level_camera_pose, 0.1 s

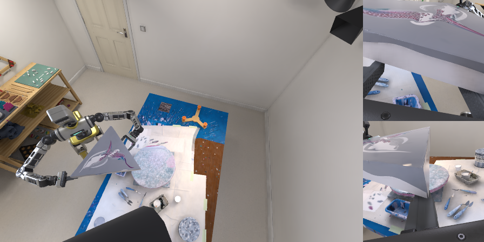R -729 1369 338, 96 15 23, 24 -8 -97, 0. L -416 1370 608, -59 23 -77, -78 7 62, 110. Base. Camera 2489, 6 83 55, 100 -7 0
R318842334596515523524492403000 L396843402441523423422507562110 B500500500

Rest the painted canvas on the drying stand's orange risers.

L396842402441523423422507562110 B500500499
